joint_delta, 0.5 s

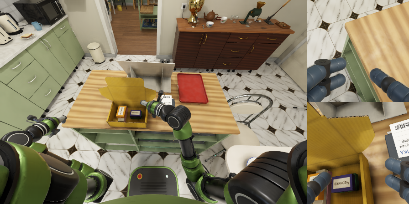R joints -28 -3 144 24 -74 120, 469 11 223, 70 18 -69, -5 -95 -30, 68, tips 0 -43 145, 12 42 147, -12 42 147. L joints 63 -1 141 54 -103 106, 355 511 173, 40 33 -85, 82 -54 17, 29, tips 0 24 146, 12 -23 146, -12 -23 147. Torso joints 590. Base. Head 0 54. Camera 104 2 745, 58 0 -81, 0 -100 0

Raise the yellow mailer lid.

R508498500508501496501t500500500i500500500m500500500 L495498504496501503499i500500500m500500500 B455610486
